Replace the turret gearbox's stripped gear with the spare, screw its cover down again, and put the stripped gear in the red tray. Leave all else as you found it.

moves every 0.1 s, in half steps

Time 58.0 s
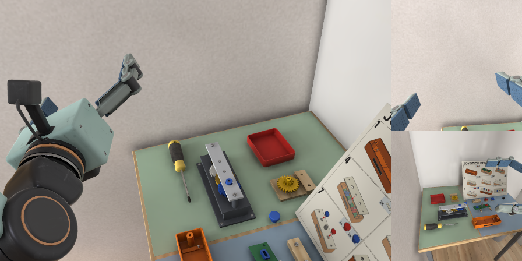C540 R457567360496507600592461507138e404499265

hold
B501502501
B503508505
B506515509
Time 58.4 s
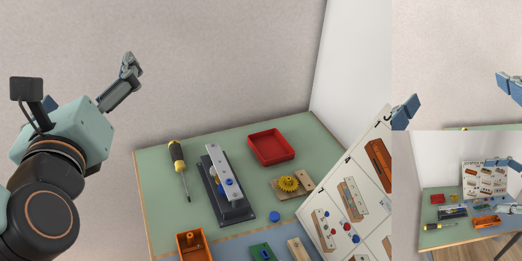C540 R456567362495507600592461507138e404499267

B508522513
B510528516
B511532518
B512533519
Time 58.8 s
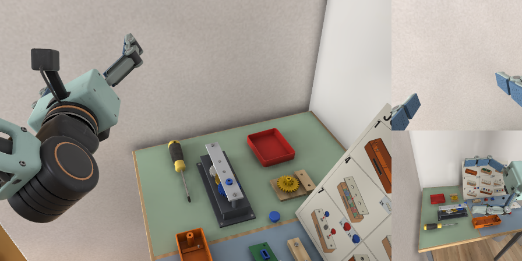C540 R454567379490507599591461512138e406499279

B512532518
B510528516
B508524514
B506518511
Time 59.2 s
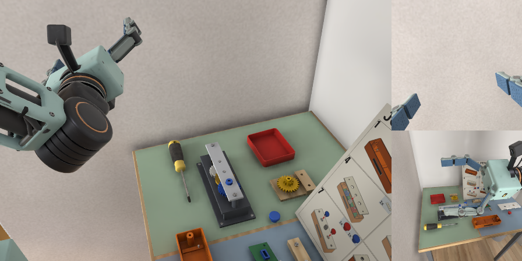C540 R451567395485507599591461516138e408499293

B504511507
hold
hold
hold
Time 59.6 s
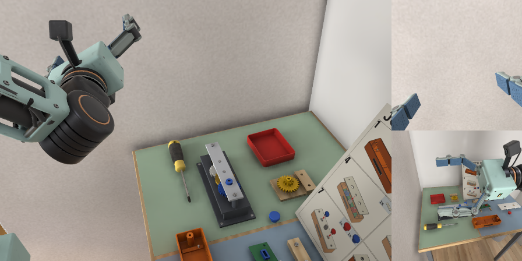C540 R450567397484507599591461517138e409499296

hold
hold
R508510501498500493460
R518522504494498481460
R535538508488496466460
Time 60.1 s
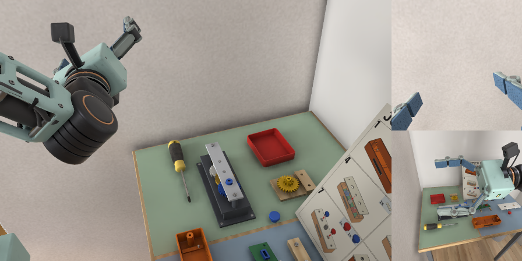C540 R452569397484510598588456519126e410499297

R550554509484492454460
R560566510481488445460
R566574512478484435461
R562576511477480433500
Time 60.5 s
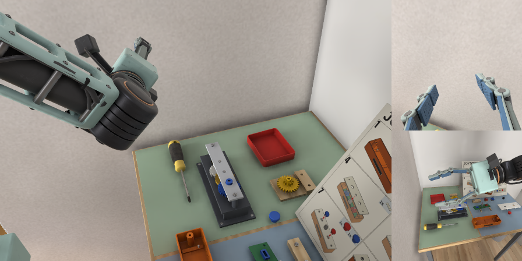C540 R462581399483527595566432531077e420500303

R558576510476478435500
R554574510476474436500
R549572511476468436500
R543568511475464438500
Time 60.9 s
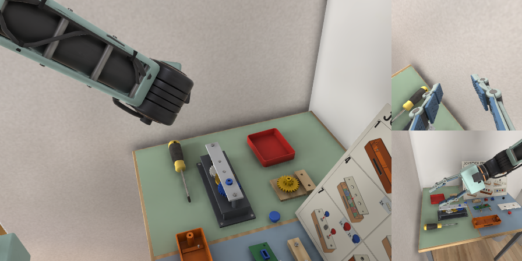C540 R476600401485555582512418557060e429503310

R537566511474462440500
R530562511475458445500
R525558513474454448500
R521552514473450450500
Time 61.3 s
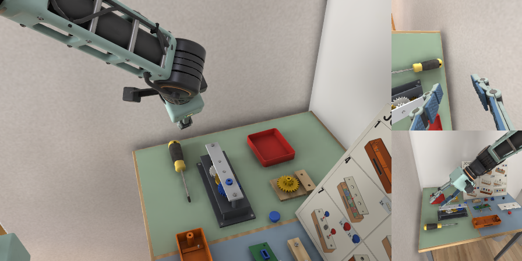C540 R483612403488573567465434566060e434507318

R514548513472448454500
R508544513472446458500
R503540516471444462500e495522556
R496534518469442466500e490524560
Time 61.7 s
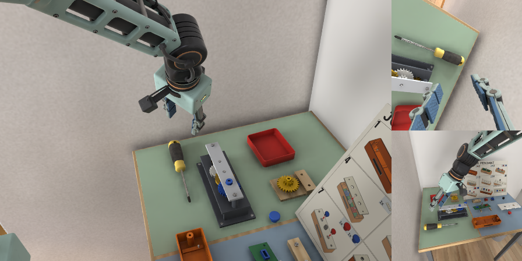C540 R486624407492591542418470549060e436512329

R490528522470440470500e488526557
R485524524471438475500
R481520525469436479500
R479514524470442483500
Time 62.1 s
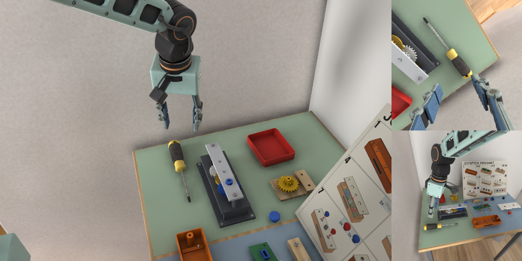C540 R483628411495598520401492514060e434519342

R479508524475450487500
R483506517482464492500
R488504509489478496500
R494502504496490499500
